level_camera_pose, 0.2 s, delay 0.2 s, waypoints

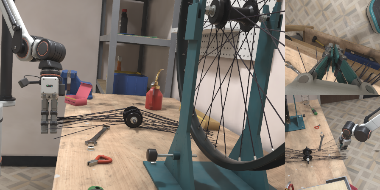R -274 280 941, 10 95 -28, -21 29 93, 5. Camera 275, 1 15 99, 100 -10 0
R432570485510595472479529593005

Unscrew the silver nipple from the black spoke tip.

R431570486517580443489559580012
